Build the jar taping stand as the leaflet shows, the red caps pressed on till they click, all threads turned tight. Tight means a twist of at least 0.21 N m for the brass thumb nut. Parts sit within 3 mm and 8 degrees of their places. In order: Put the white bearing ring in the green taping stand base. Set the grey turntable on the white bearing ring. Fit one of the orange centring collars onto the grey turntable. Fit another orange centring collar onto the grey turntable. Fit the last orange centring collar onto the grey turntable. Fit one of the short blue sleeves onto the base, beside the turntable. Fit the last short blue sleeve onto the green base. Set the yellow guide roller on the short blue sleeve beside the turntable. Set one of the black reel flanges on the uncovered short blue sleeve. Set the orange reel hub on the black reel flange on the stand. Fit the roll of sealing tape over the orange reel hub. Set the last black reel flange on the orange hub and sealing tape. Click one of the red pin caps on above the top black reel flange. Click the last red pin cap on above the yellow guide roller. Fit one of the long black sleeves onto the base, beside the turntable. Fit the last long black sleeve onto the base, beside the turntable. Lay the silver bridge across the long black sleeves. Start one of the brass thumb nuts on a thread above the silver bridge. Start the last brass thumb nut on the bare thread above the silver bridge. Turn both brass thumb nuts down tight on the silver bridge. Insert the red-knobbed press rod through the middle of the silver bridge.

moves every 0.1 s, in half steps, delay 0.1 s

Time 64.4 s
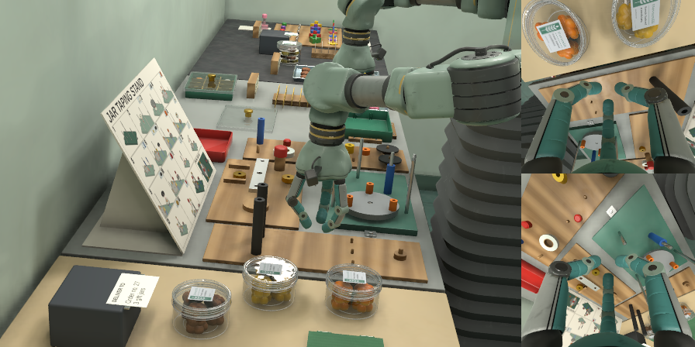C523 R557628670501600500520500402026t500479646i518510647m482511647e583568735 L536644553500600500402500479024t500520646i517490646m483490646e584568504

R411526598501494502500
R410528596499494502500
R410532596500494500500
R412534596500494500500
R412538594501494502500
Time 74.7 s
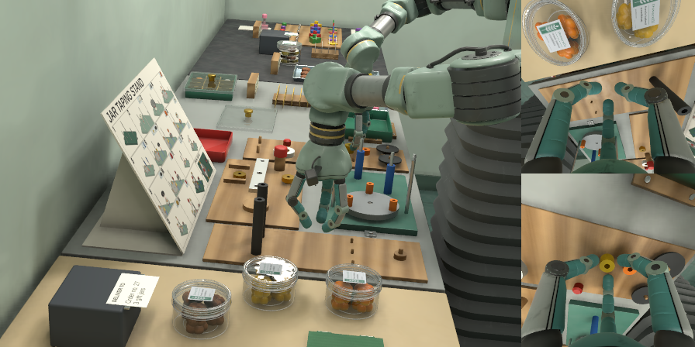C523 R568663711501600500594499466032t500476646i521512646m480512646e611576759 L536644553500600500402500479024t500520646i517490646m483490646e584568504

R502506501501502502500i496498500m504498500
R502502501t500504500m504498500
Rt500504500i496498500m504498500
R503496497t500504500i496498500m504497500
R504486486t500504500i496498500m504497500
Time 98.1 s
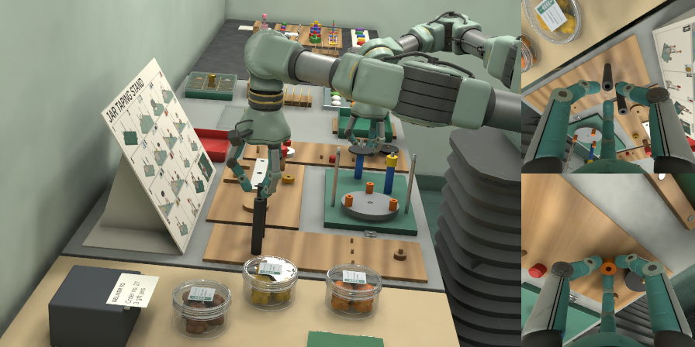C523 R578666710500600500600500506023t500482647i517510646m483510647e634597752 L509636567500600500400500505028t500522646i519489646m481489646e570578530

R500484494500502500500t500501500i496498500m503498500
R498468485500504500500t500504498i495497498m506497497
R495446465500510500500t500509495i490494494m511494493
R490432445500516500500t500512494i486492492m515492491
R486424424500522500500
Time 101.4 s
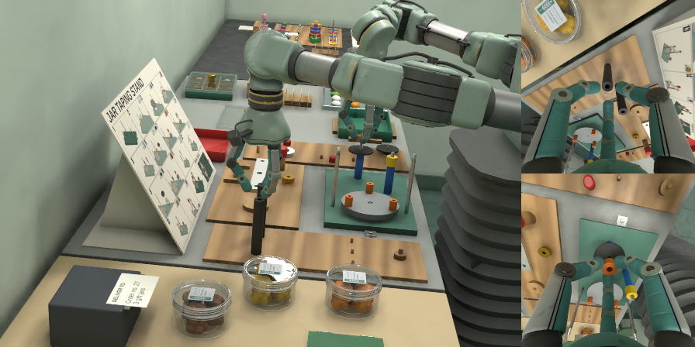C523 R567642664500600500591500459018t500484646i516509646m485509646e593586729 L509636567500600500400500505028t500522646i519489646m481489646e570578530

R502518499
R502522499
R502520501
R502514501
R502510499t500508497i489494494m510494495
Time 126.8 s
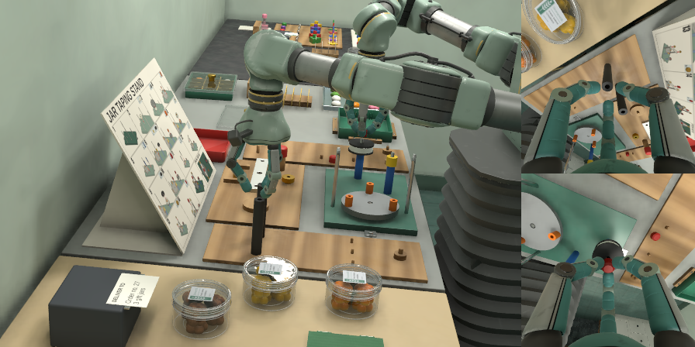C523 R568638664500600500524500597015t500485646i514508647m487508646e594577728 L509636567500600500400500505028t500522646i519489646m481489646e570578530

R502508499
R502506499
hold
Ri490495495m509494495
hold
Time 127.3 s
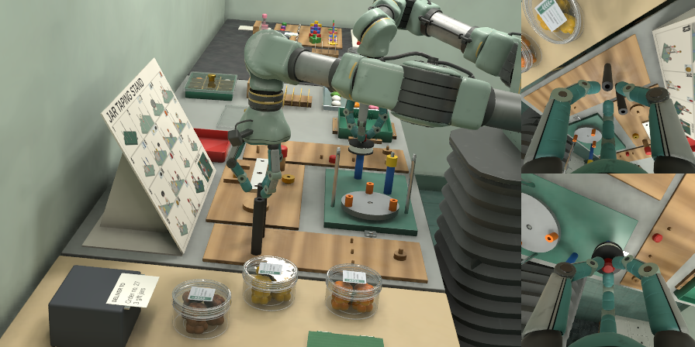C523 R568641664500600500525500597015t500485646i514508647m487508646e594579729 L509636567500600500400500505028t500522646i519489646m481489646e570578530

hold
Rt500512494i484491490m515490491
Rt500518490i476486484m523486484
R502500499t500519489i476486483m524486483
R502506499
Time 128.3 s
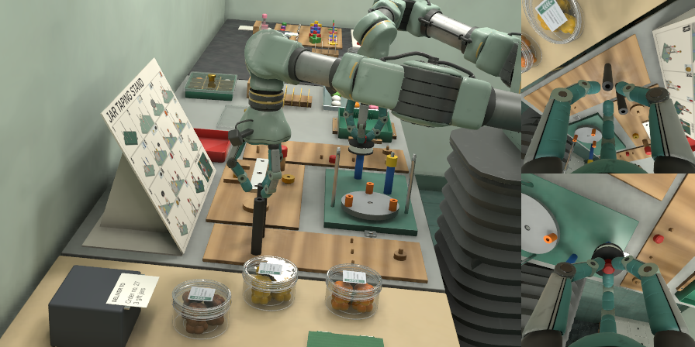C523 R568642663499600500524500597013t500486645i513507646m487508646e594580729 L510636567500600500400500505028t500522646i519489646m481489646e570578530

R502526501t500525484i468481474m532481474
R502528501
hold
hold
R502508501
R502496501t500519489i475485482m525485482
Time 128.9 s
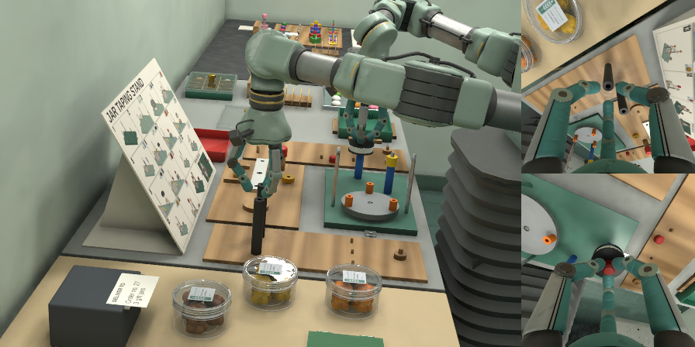C523 R568643663499600500524501597013t500487645i512508645m487508645e594580729 L510636567500600500400500505028t500522646i519489646m481489646e570578530

R502494501501502498500t500507497i491494496m510494496
Rt500499500i500501500m500501500
R502496499500502500500t500498500i502501500m499501500
Rt500498499i502501499m498501499
Rt500498499i502501499m499501499
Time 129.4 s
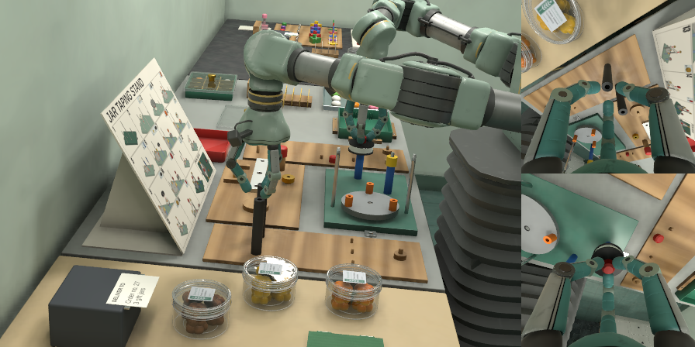C523 R568642664500600500525500597017t500484646i514509646m485509646e594580729 L509636567500600500400500505028t500522646i519489646m481489646e570578530

R502494499
R502480501
R500462506500496500500
R495450519500484500500t500499501i502501501m499500501
R489446532500472500500t500497501i503501501m498501501
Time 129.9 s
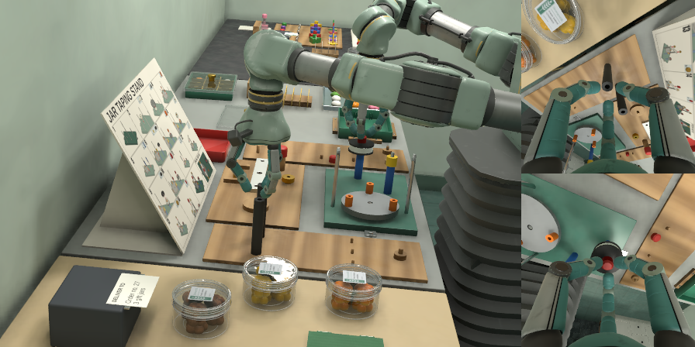C523 R567638664500600500524500597021t500482645i516510645m484510645e594578729 L509636567500600500400500505028t500522646i519489646m481489646e570578530

R483462545500462500500t500497502m498501501
R482482551500458500500
R479502554500454500500t500498501
R479514554499454502500m499500500
R479528554500454500500
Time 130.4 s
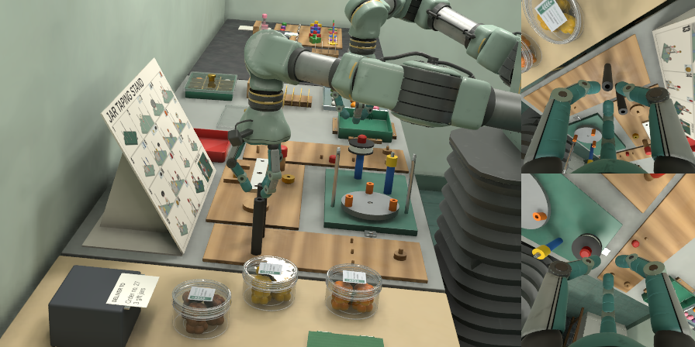C523 R563633675500600499494501600026t500479647i518510646m482511646e601575733 L509636567500600500400500505028t500522646i519489646m481489646e570578530

R479538554502454501500
R479552554502454501500
R479564552501454502500
R483578547500460500500
R485586539500466500500
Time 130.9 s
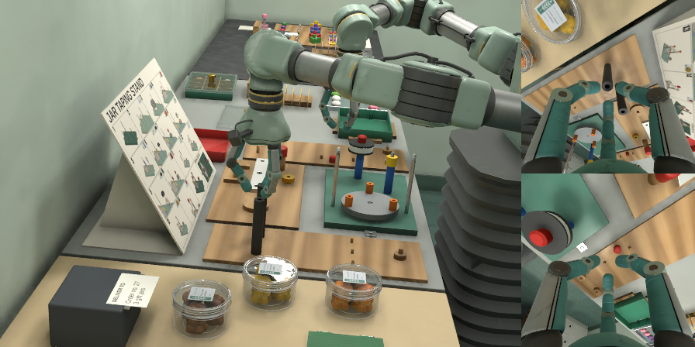C523 R558645687500600500460500592027t500478647i518510646m481511646e606580738 L509636567500600500400500505028t500522646i519489646m481489646e570578530

R491580526500476500500
R494562513
R499534504
R502512499
Re495498496
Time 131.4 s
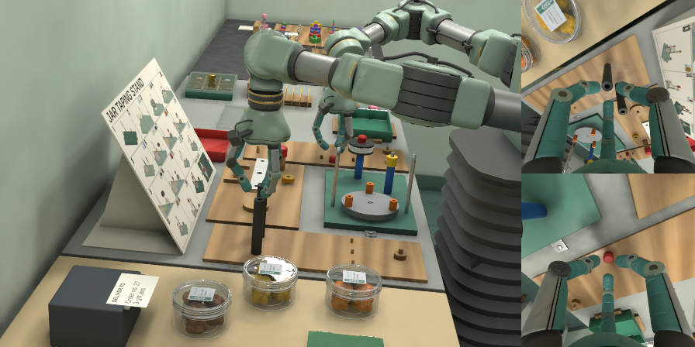C523 R556659692500600500448501586027t500478647i518510646m481511646e606587740 L509636568500600500400500505028t500522646i519489646m481489646e570578530

hold
hold
hold
R502510499
R502520499
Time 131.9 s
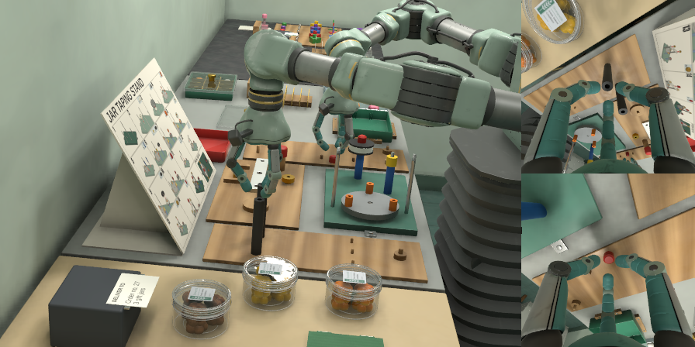C523 R556659692500600500448500586027t500478647i518510646m481511646e606587740 L509636568500600500400500505028t500522646i519489646m481489646e570578530

R502528499
R502526499
R502520499
R502512499
hold
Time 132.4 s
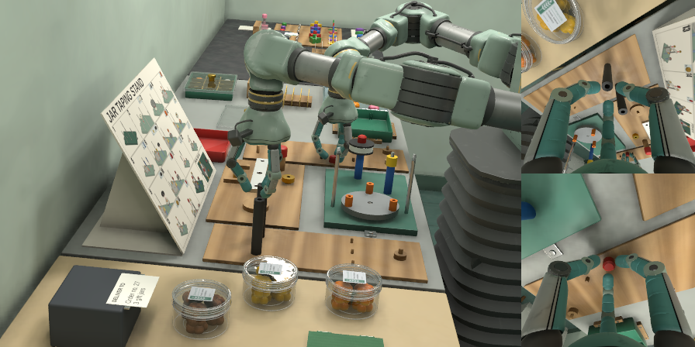C523 R556665692500600500448500586027t500478647i518510646m481511646e606589740 L509636568500600500400500505028t500522646i519489646m481489646e570578530

R502500499t500504500i497499501m503498501
Rt500505500i497498501
R501498498500502500500t500505500i496498500m504498500
Rt500505500i495497500m506497500
R502494499t500505500i495497500
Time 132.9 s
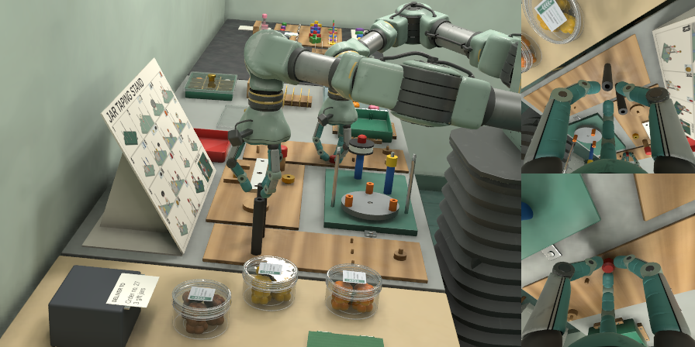C523 R556666692500600500449500586019t500483647i515509647m484509647e606590740 L509636568500600500400500505028t500522646i519489646m481489646e570578530

R502478499t500501499i499499499m502499499
R502458499t500505497i494496496m507496496
R504428495t500509495i488493492m512493492
R507402489t500511495i486492492m514492492
R516388471502496501500
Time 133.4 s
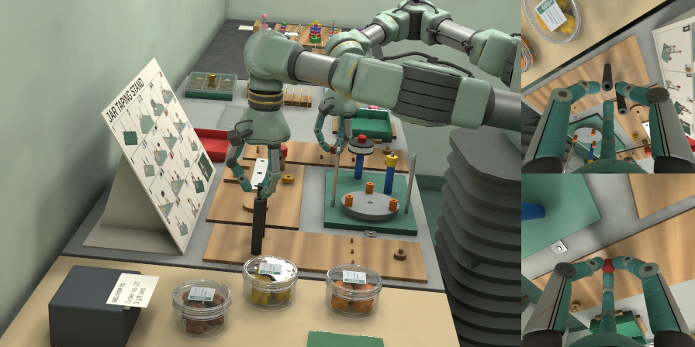C523 R556658692500600499449500586015t500485646i514508646m487508646e606587740 L509636568500600500400500505028t500522646i519489646m481489646e570578530

R528386452502494501500
R540400428502490501500
R551418412500488500500e474448468
R559440398500486500500
R563456391500486500500
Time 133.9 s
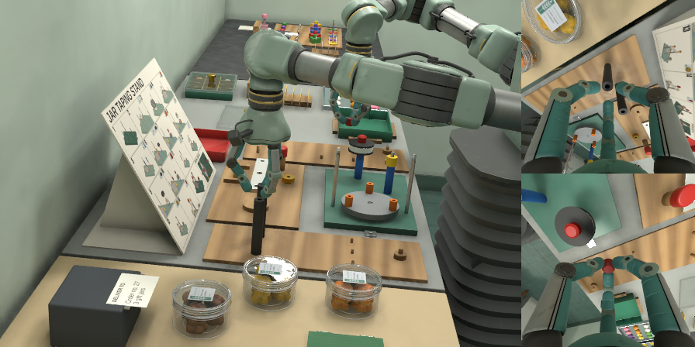C523 R564636679499600500444499583015t500485646i514508646m487508646e605576737 L509636567500600500400500505028t500522646i519489646m481489646e570578530

R565472385501486498500
R565484385499486498500
R564494389499486498500
R559500398498486499500
R549504418500488500500
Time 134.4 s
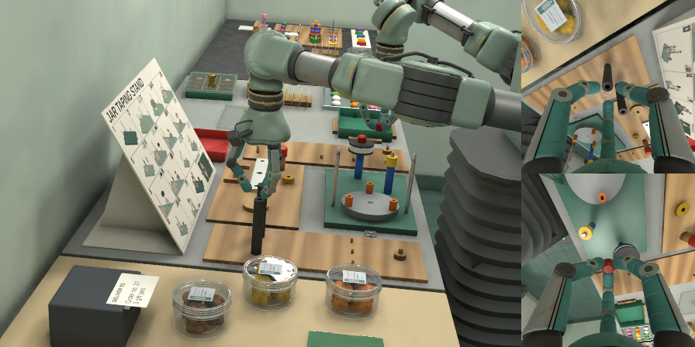C523 R577632654500600500435499576015t500485646i514508646m487508646e593569724 L509636567500600500400500505028t500522646i519489646m481489646e570578530

R535504439498492499500
R522502467
R510500486498498499500
hold
Rm512492493
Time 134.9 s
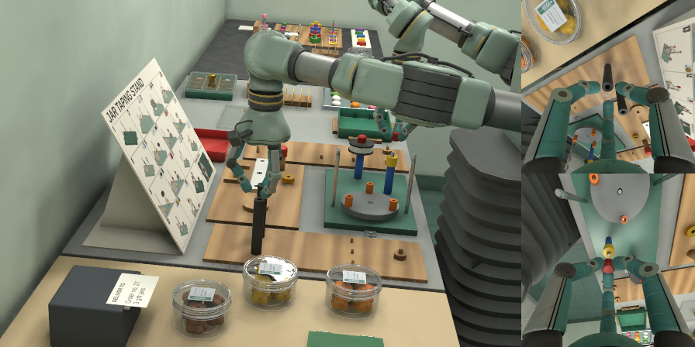C523 R583633644500600500432500573015t500485646i514508646m487508646e584568713 L509636567500600500400500505028t500522646i519489646m481489646e570578530

hold
R502500499
R501512498
R501526498
R501532498
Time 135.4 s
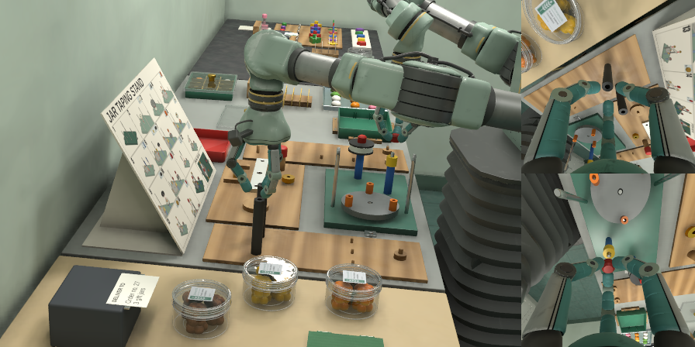C523 R583634643500600500431500573015t500485646i514508646m487508646e584569713 L509636567500600500400500505028t500522646i519489646m481489646e570578530

R502530499
R502522501
R502514501
R502508501
R502506499
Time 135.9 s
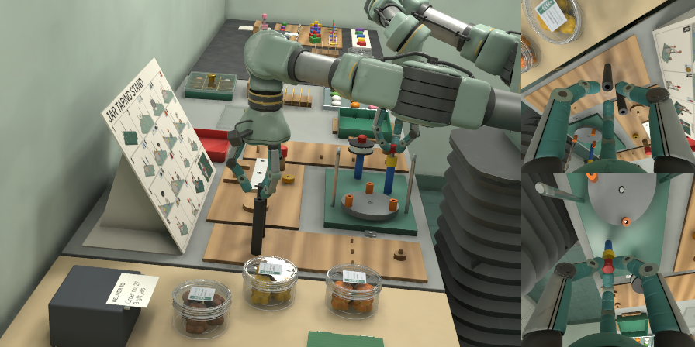C523 R583640643500600500431500573015t500485646i514508646m487508646e583573713 L509636567500600500400500505028t500522646i519489646m481489646e570578530

R502504499
hold
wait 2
Rt500513493i483491490m516490490
Rt500521487i473485481m526484481
Rt500526483i468482474m531481474
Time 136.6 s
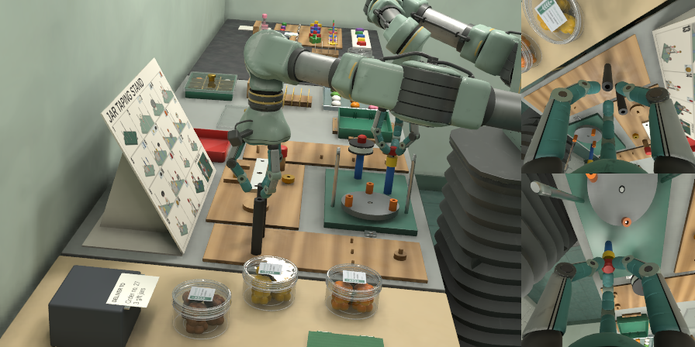C523 R583641643500600500431500573015t500485646i514508646m487508646e582574713 L509636567500600500400500505028t500522646i519489646m481489646e570578530

R502504499m532481474
R502508501
R502512501i469481474m532482474
R502512501
R502516499
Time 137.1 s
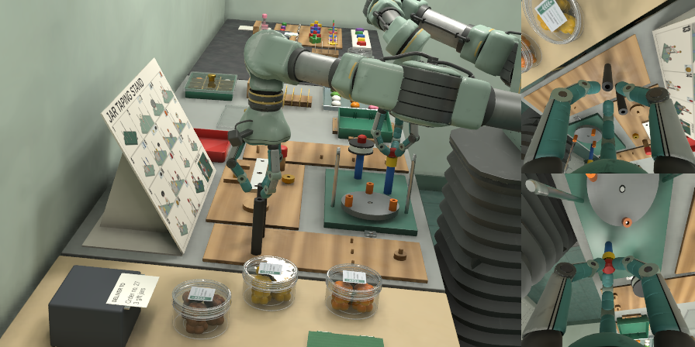C523 R583642643500600500431500573013t500487645i513508646m487507646e582574713 L509636567500600500400500505028t500522646i519489646m481489646e570578530

R502520501
R502524501
R502526501
R502524501
R502522501
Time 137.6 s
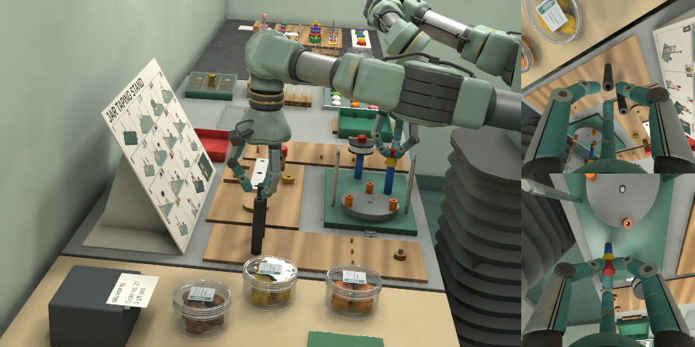C523 R583643643499600500431500573012t500487644i512507645m487506645e582575713 L510636567500600500400500505028t500522646i519489646m481489646e570578530

hold
hold
R502524501
R502528501
R502532501
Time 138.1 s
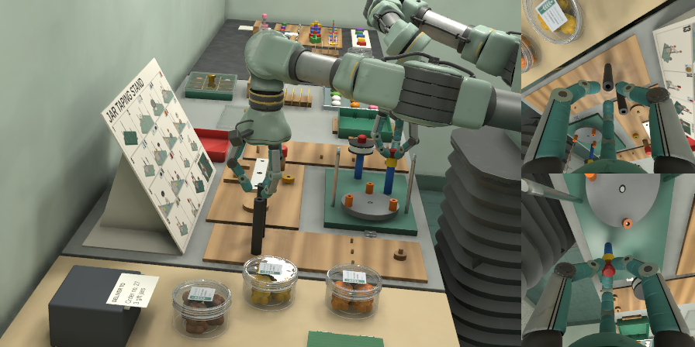C523 R583644643499600500431500573012t500487644i512506645m487506644e581575713 L510636567500600500400500505028t500522646i519489646m481489646e570578530

R502532501
R502532501t500524485i469484476m531483478
hold
R502532501
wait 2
R502508501t500520489i474486483m527486485
R502488501t500514493i482490489m520490491
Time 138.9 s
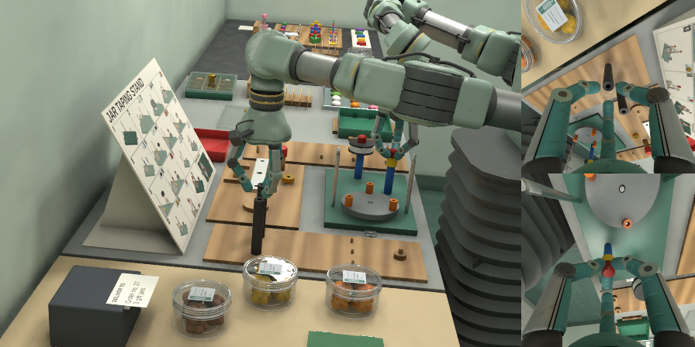C523 R582644643499600500432499573012t500487644i512506644m486506642e581576713 L510636567500600500400500505028t500522646i519489646m481489646e570578530

R502486501t500505498i493496497m507496498
R502488501500502500500t500500499i500500499m500500499
Rt500499499i501500499m500501498
Rt500499499i501500499m500501498
hold
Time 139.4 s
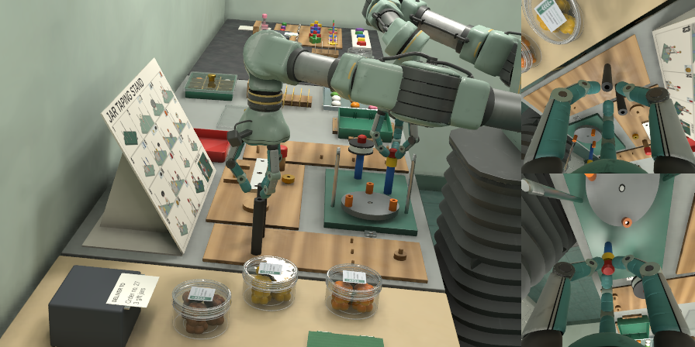C523 R582643643500600500432500573017t500484646i515507645m484507644e582575713 L509636567500600500400500505028t500522646i519489646m481489646e570578530

R502494499500502500500i499500499
R500480500500504500500m501499499
R498466499500508500500
R494460500500518500500
R487464501500530500500t500498500i502501500m500501501
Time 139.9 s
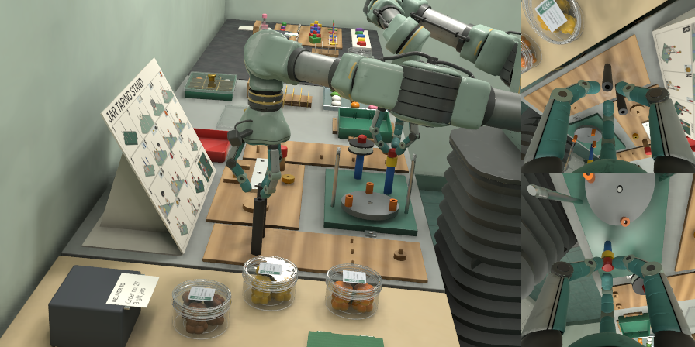C523 R582640643500600500434500575018t500484645i515507644m484507643e582573713 L509636567500600500400500505028t500522646i519489646m481489646e570578530

R482472504500538500500t500496501i503502501m499502502
R479480502500544500500t500501502i500501503m498503504
R479488502500546500500t500502501i499501502m500501502
R477492502500548500500t500504501i497499501m502500502
R479494502500546500500t500505500i495498500m504498500
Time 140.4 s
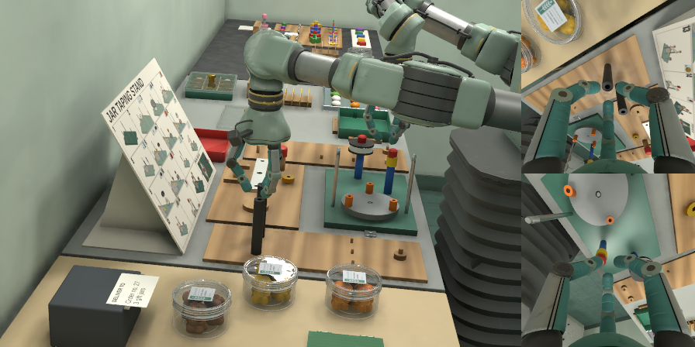C523 R578634644500600500457500590021t500483647i516509647m483510646e584571714 L509636567500600500400500505028t500522646i519489646m481489646e570578530

R479494502500546500500t500505500i496497500m504498500e500500500
R478496504500546500500t500505500i496497500m505497500
R476496504500548500500t500505500i495497500 L502500499
R477498502500548500500t500505500i495498500m504498500 L502514499
R479500502502546501500t500505500i495497500m505497500 L502534499
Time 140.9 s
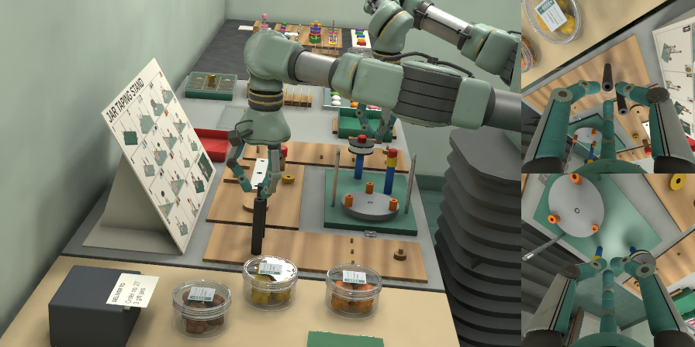C523 R572633645500600500492500600008t500490647i510506647m488507647e584571714 L509636567500600500400500505028t500522646i519489646m481489646e570578530

R479500502502546501500t500504500i495497500m505497500 L504558499
R479500502501546502500m505497500 L504572499
R477500502499546502500t500502499i497498498m502499499 L504568499
R479500502499546502500t500506497i493496495m506497496 L502554501
R478502504500548500500i493496496 L502536501
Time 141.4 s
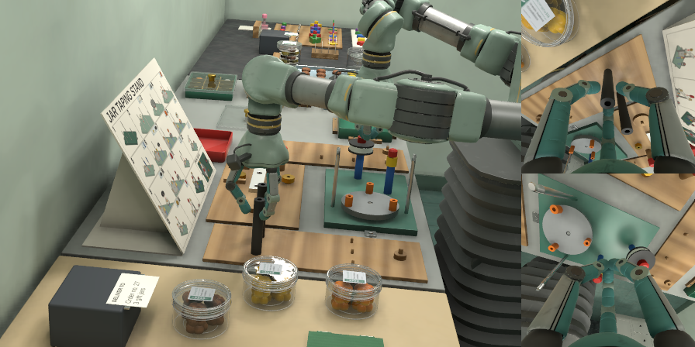C523 R567634645500600500528500596000t500493648i507504648m492504648e583573714 L509648567500600500400500505028t500522646i519489646m481489646e569585529

R478502504500548500500m506497497 L502522501t500497500i497502500m503501500
R477502502500546500500 L504510499500502500500i496502500m504502500
R479502502500546500500 Lt500496500i496502500
R479502502500546500500 L502500499500502500500t500496500i496502500m504502500
R479502502500546500500 L502494499i496502500m504502500
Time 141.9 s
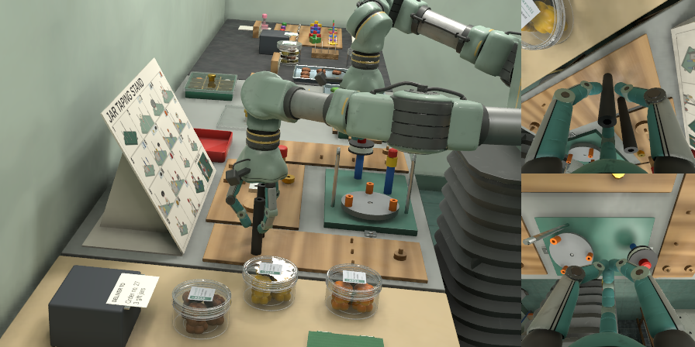C523 R562635646500600500560500580000t500494647i506504648m493505647e582575713 L509654567500600500400500506021t500519646i516491646m484491646e569588528

R477502502499546502500 L502478501t500496500i496502500m504502500
R477504502499546502500 L504456501t500499500i498501499m502501499
R479504502500548500500 L504424501t500496498i493504496m507504496
R479504502500546500500t500505497 L511400505t500492496i488507493m512507493
R479504502500546500500i494496496m505497497 L532390519t500490495i487508492m513508492
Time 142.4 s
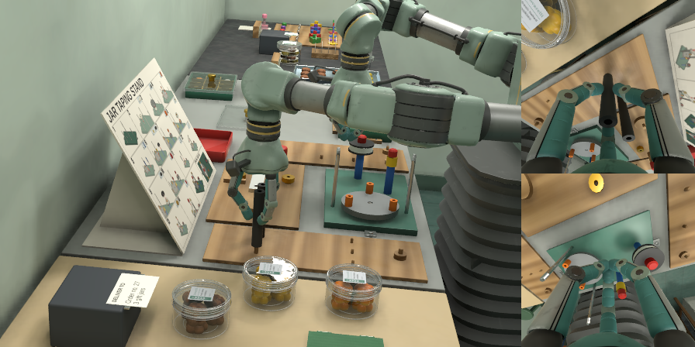C523 R556636647500600500584500553000t500494647i506504648m493505647e581578713 L509648567500600500400500506016t500516646i513492647m486492647e569585529

R478504504502546501500 L560396537i487507493m513507493
R478504504502548501500t500504498i494497497 L585414552
R479504502500548500500 L600430560
R479506502499546502500 L607444564m512507493
R479506502500546500500 L610450567
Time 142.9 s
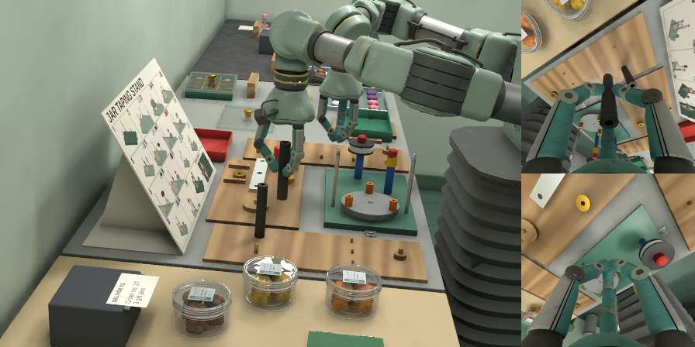C523 R551637648500600500598500520000t500494647i506505648m493505647e580580712 L522627576500600500400500506014t500515646i513493646m487493646e573571526

R477504502500546500500i495497497 L612458570
R479504502500544500500 L606462566
R485502502499530502500 L577476546
hold
R500498500500504500500
